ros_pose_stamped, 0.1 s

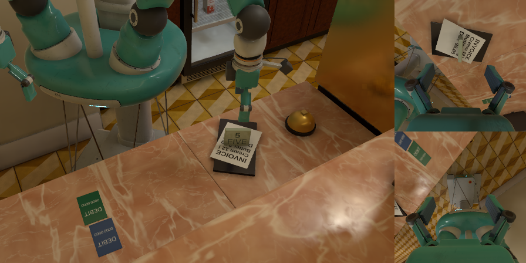R 504 44 258, 0 0 -100, 0 -100 0, 96. L 282 518 149, 0 0 -100, 97 25 0, 96. Camera 1018 578 785, -69 -16 -71, -25 97 2
right_pose: {position: {x: 0.5041, y: 0.0438, z: 0.2578}, orientation: {x: -1.000, y: 0.000, z: 0.001, w: 0.000}}
right_gripper: {position: 0.0960}
left_pose: {position: {x: 0.2822, y: 0.5177, z: 0.1492}, orientation: {x: 0.611, y: 0.792, z: 0.003, w: 0.000}}
left_gripper: {position: 0.0960}

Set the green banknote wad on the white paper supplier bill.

finished: true
